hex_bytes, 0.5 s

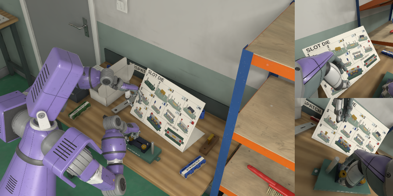R -94 1330 1160, 0 100 3, 84 -2 54, 20, tips 14 28 124, 24 62 125, 6 63 125, -10 43 56. L -71 1213 1306, 22 94 -26, -88 8 -48, 29, tips 15 -25 125, 24 -69 125, 6 -69 125, -10 -40 66. Base. Camera 1398, 0 67 74, 100 1 0

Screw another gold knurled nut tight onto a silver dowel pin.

7FC8008167FA8018DCC6F7E477881C80E85080F80083E80E800800800800800800800800800B4B800800800800800800800800800800800800800800800
